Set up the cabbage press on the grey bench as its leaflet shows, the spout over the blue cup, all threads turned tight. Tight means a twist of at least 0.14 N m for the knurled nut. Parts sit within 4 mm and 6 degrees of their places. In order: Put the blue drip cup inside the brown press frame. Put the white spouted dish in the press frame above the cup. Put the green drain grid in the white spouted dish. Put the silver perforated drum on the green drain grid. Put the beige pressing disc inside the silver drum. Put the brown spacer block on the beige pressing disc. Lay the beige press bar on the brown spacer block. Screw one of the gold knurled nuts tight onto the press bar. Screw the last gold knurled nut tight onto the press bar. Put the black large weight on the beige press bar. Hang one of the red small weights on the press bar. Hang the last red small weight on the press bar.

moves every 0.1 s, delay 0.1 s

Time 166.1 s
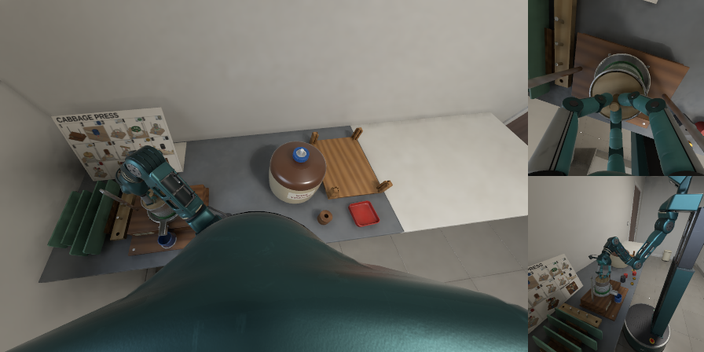C560 R398645317484599501598516488011t500486652i511506651m487507652e461634280

R500505500t501508496m513497494
R500505500t501508496m514497494
R500505500t501508496m514497494
R501504500t501508496m514497494
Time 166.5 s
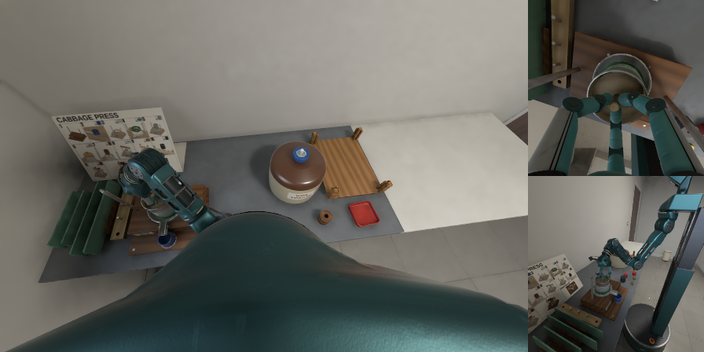C560 R398647317484599501598516488011t500486652i511506651m487507652e462635279

R501502500t501508496m514497494
Rt501508496m513497494
Rt501508496m513497494
Rt501508496m513497494
Rt500504498i496498498m507499497
Rt500500501i499500500m501500500
Rt500499500i501500500m499500500
Rt500499500i502501500m499501500
Rt500498499i502501500m498501500
Rt500498500i503502500m497501500
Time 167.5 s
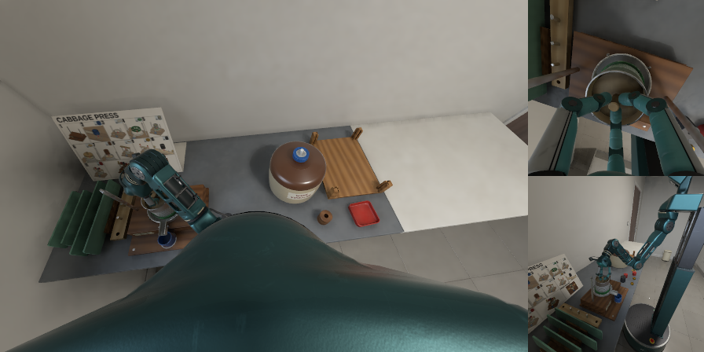C560 R398647317484599501598516488015t500483652i512507652m486508652e462635279

Rt500494500i506504500m495503500
Ri506504500m495503500
hold
Ri503502501
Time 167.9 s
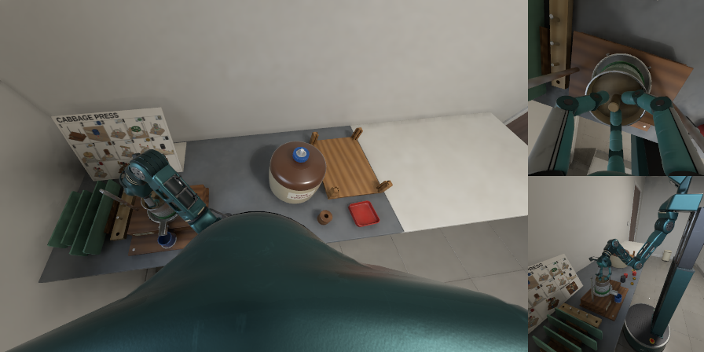C560 R398647317484599501598516488025t500478652i517510652m482510652e462635279

hold
hold
R500493500
R500487500
R499485500
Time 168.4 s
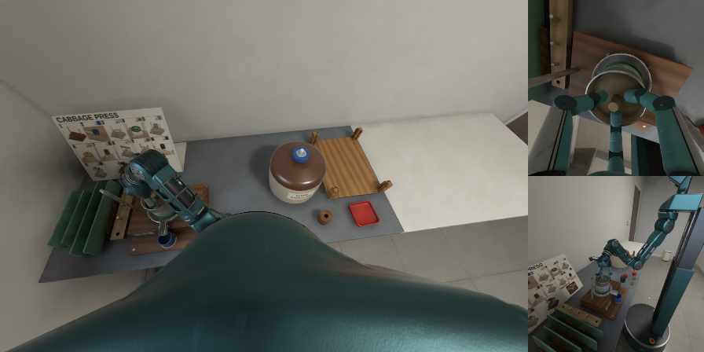C560 R398646317484599501598516488030t500477652i520512652m480511652e461634280

R500487500
R500492500
hold
hold
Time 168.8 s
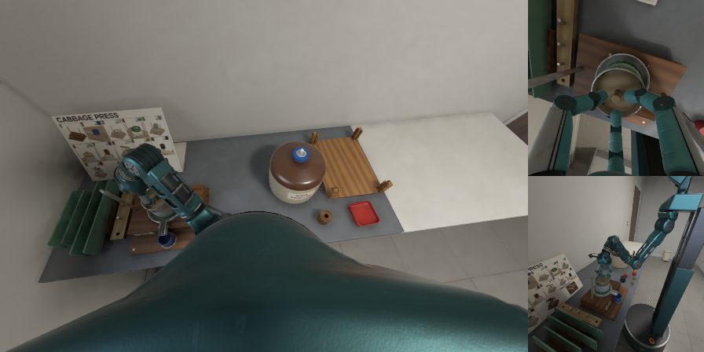C560 R398642317483599501598517488030t500477652i520512652m480511652e460633281

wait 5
R500498500
R500492500e501492500
R500483500e501483500
R500475500e500476501
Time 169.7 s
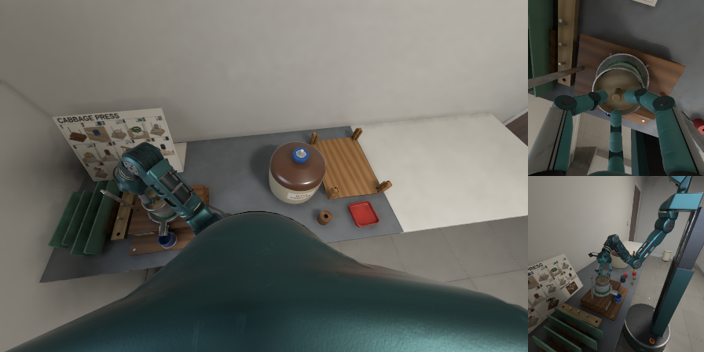C560 R398641317483599501598517488030t500477652i520512652m480511652e460633281

R500472500e498475502
R500474500e499476502
R500478500e500478500
R500482500e502480499
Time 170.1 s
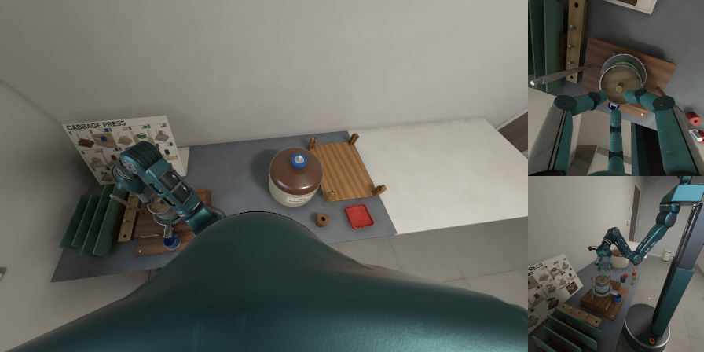C560 R398640317483599501598517488030t500477652i520512652m480511652e459632282

R500487500e503483498
hold
hold
hold
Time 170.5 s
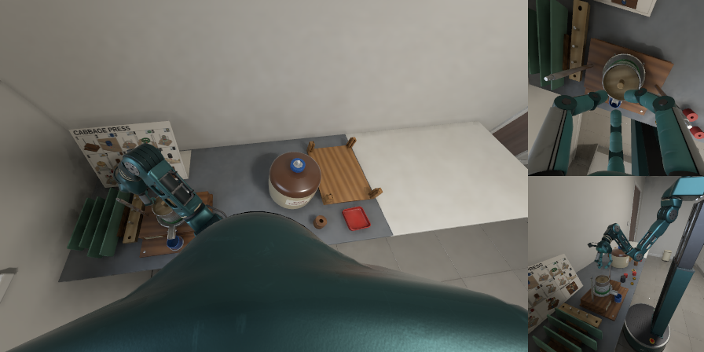C560 R398642317484599501598517488030t500477652i520512652m480511652e460633281

hold
hold
R505490501500501501500t500494500i505503500m495503500
R513481502500503501500t500489500i510506500m490506500
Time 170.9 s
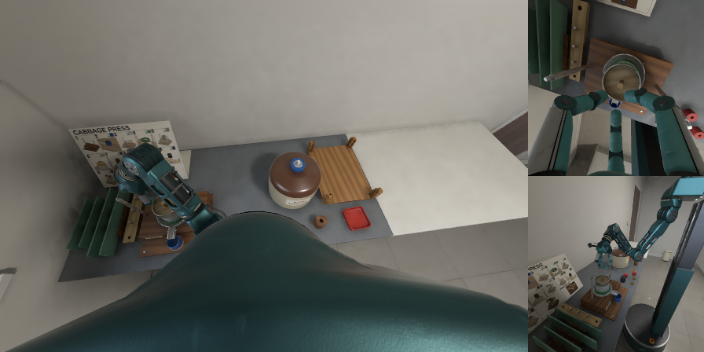C560 R398641317483599501598517488032t500476652i521512653m479512652e460633282

R529481505500507501500t500485500i514508500m486508500
R544488508499511502500t500486500i512507500m487507500
R554494510499513502500
R558498511499514502500
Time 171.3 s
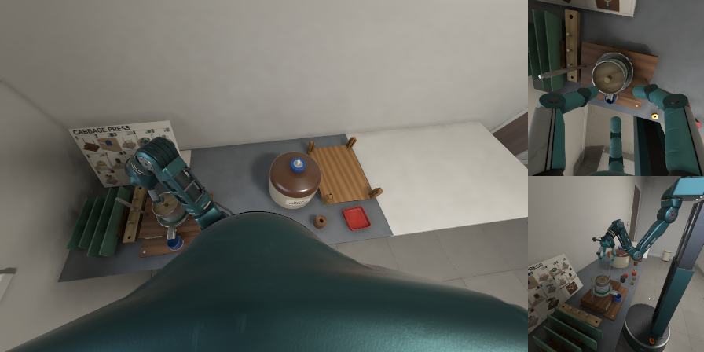C560 R414635320480598503595520475065t500459652i535520653m465520652e467635283

R558501511500514502500
R558503510500514502500
R557504510500514502500
R557505511500514502500
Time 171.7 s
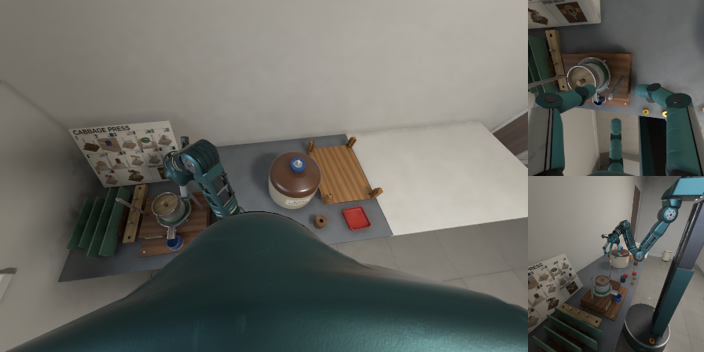C560 R438635324477597508587524456068t500457652i536521653m463521652e480640281

R557506511500514502500
R557506511500514502500
R557505510501514502500
R557505510501514501500
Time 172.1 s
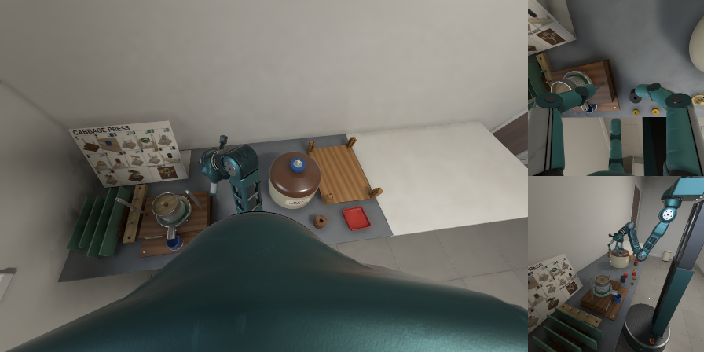C560 R461638329475596513575527440068t500457652i536521653m463521652e492643276

R557505509501515501500
R556506508501515501500
R557507505501516500500
R557509501501516499500
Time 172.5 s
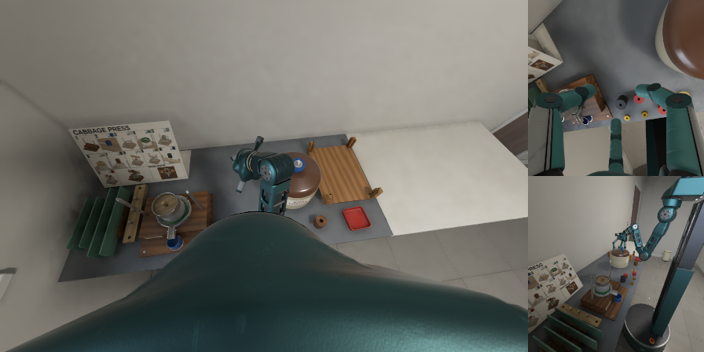C560 R485640332477595519560530426068t500457652i536521653m463521652e500644271

R556510496500517498500
R555511492500518498500
R554511488500518497500
R554512485499519496500
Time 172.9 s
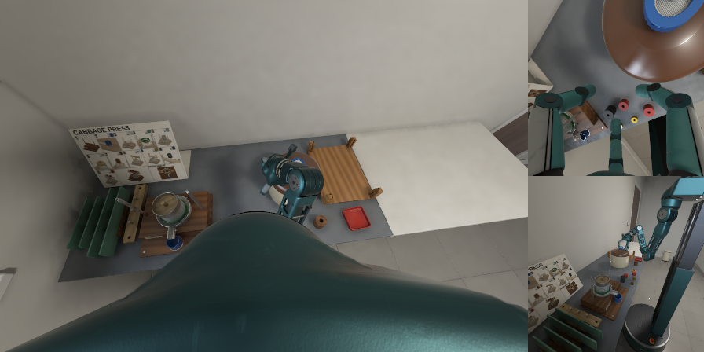C560 R508644329484596525541529413068t500457652i536521653m463521652e503646264

R553513482499519495500
R551514480498519494500
R550515478497519494500
R550515477497519494500
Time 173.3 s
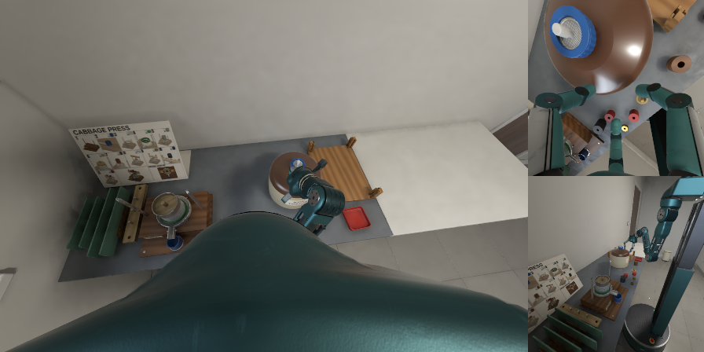C560 R530650321497597525518525405068t500457652i536521653m463521652e503647257

R550516477497520495500
R549516477496520495500
R547517478496519495500
R543518479496517496500
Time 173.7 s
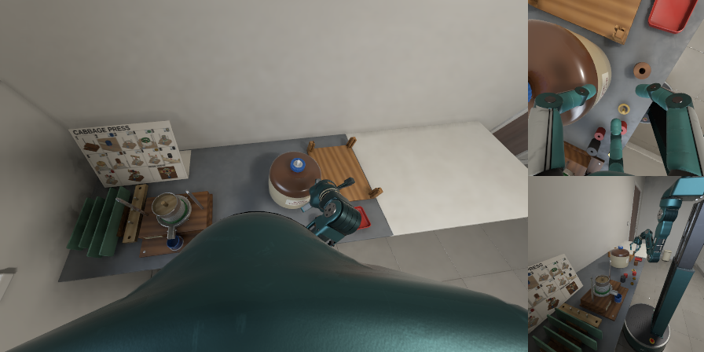C560 R550656311509598520492521403068t500457652i536521653m463521652e502647254

R532517484497512497500
R519515491497507497500
R508510496498504498500
R502504499
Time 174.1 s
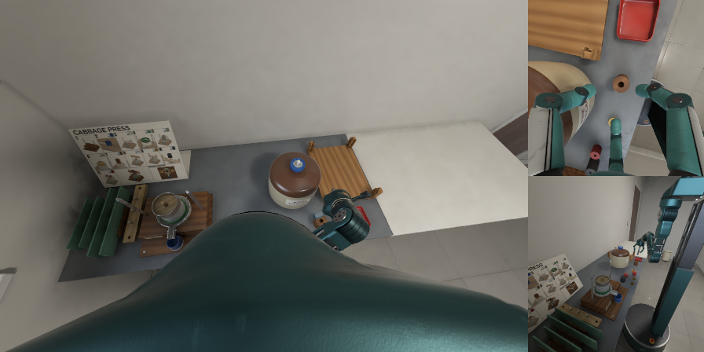C560 R559662306514598515481518404068t500457652i536521653m463521652e501647253

hold
hold
R500502501
R500508501e500508500
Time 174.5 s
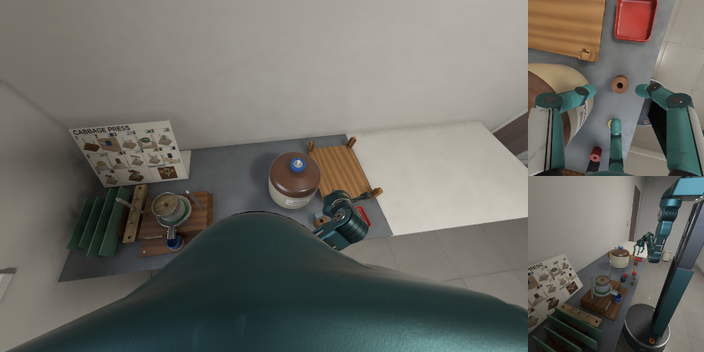C560 R560663306514598515480518404068t500457652i536521653m463521652e501647253

R500517500e500517500
R500524500e499523499
R500526500e498523499
R500525500e498522499
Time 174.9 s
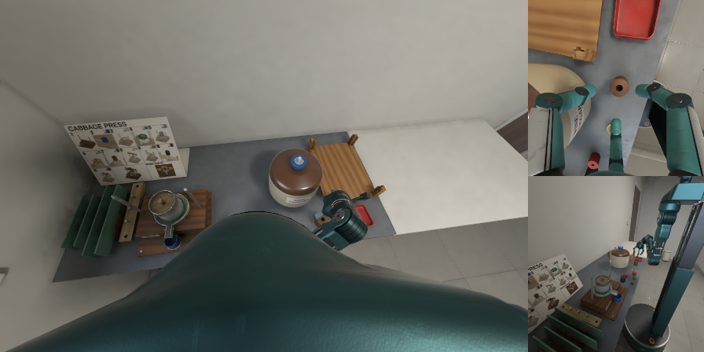C560 R560663306514598515480518404068t500457652i536521653m463521652e501646253

R500523500e499522499
R500520500e501521500
R500514500e504520502
hold
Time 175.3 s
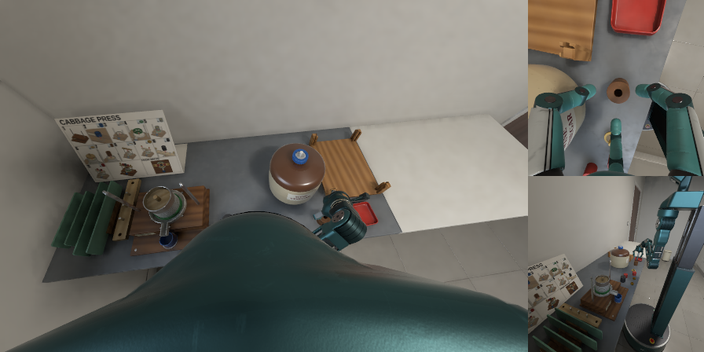C560 R560663306514598515480518404068t500457652i536521653m463521652e501647253

hold
hold
hold
hold
R499511500
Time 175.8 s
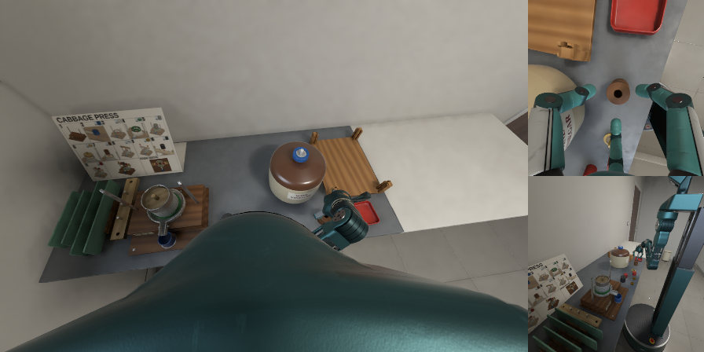C560 R560662306514598515480518404068t500457652i536521653m463521652e501647253

R499523500500499500500
R499530500
R499530500
R500525500
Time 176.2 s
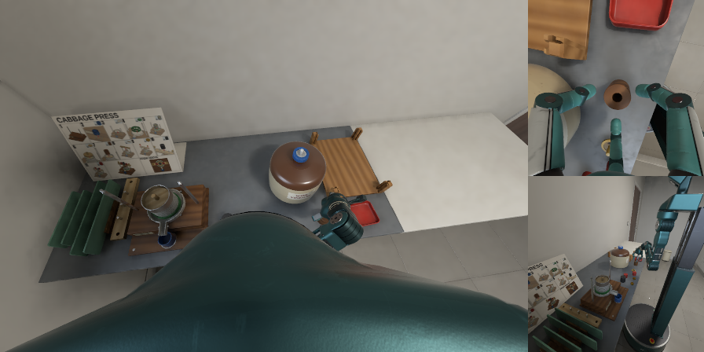C560 R559671306514598515481518403068t500457652i536521653m463521652e496647250

R500518500
R500510500
hold
R500501500
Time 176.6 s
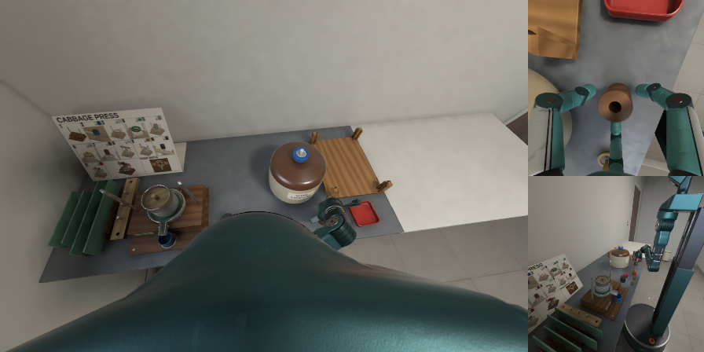C560 R559678306514598515481518403068t500457652i536521653m463521652e494647249

hold
Rt500504500i496497500m504498500
hold
Rt500504500i495497500m504498500
Rt500504500i495497500m504498500
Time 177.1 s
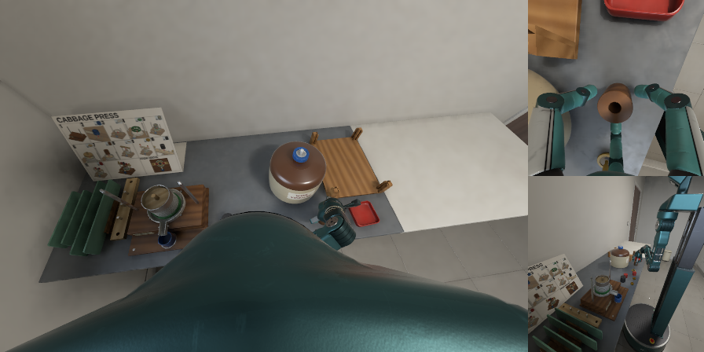C560 R559678306514598515481518403061t500461652i533519653m466520652e495647249

Rt500504500i495497500m504498500
Rt500504500i495497500m504498500
Rt500504500i495497500m504498500
Rt500504500i495497500m504498500
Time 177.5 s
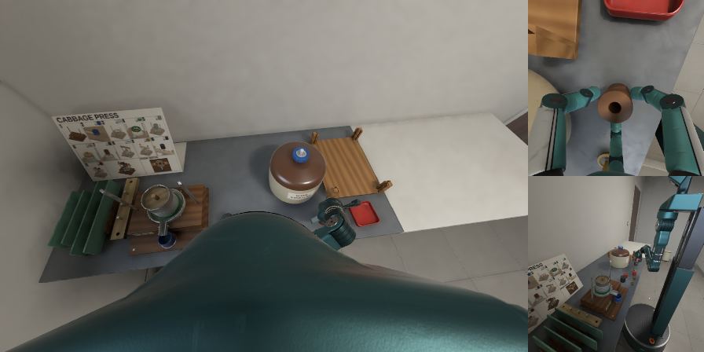C560 R559678306514598515481518403050t500465652i527516653m470517652e495647249

Rt500504500i499500500m501499500
Rt500501500i497498499m503499499
Rt500504499i492496497m507496498
Rt500506498i490494496m509495497
R500496500
R500487500
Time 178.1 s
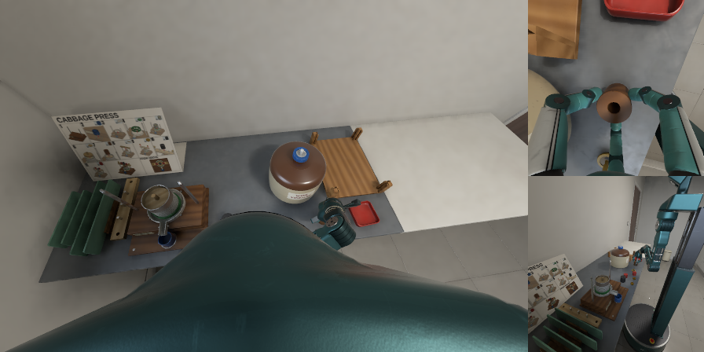C560 R559678306514598515481518403046t500468652i525515652m472516652e495647249

R500482500i492495497
R500482500
R500486500
R500492500
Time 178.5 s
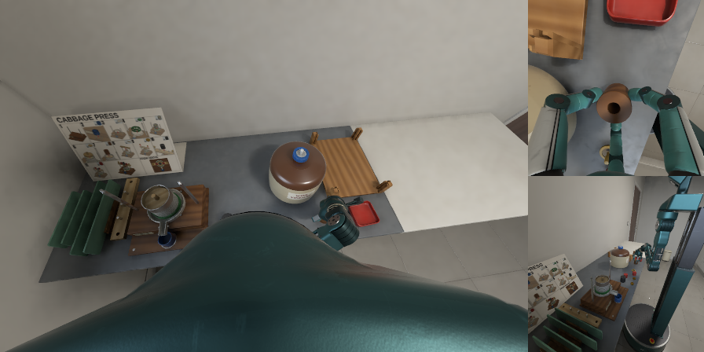C560 R559671306514598515481518403046t500468652i525515652m472516652e497647250

R500497500
hold
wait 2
R500498500
R500491500e500492500
